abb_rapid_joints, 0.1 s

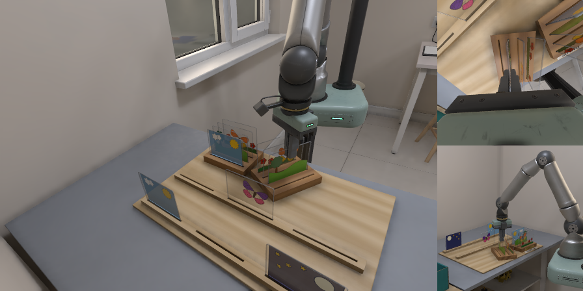R joints 1 22 -4 120 2 38 44, 469 -32 113, 0 0 -100, -77 -64 0, 2. Torso joints 528. Base. Camera 1019 -27 493, -79 -29 -54, -29 95 -9
MoveAbsJ [1.1,22.1,-3.7,119.8,2.1,38.2,44.2], vmax, fine, tool0;
g_MoveTo 2.5;
Set_torso [528.2];
Set_base [0.0,0.0,0.0];

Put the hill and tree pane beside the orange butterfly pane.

MoveAbsJ [1.1,22.3,-3.6,119.7,2.2,38.1,44.2], vmax, fine, tool0;
g_MoveTo 17.5;
